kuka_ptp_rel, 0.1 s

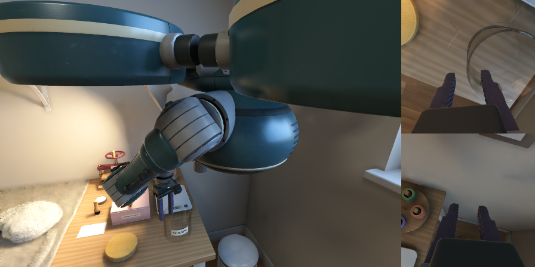R joints 24 73 -15 87 49 -71 39, 402 -532 344, 47 -39 -79, -58 -81 5, 26. L joints 47 5 -86 83 47 -85 64, 255 -17 129, 0 0 -100, -26 -97 0, 34. Torso joints 698. Camera -138 454 647, 44 -84 -30, -88 -47 2

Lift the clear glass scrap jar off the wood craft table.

L: PTP_REL {A1 -1.01, A2 -0.72, A3 -0.46, A4 -2.85, A5 -0.75, A6 2.04, A7 -1.06}
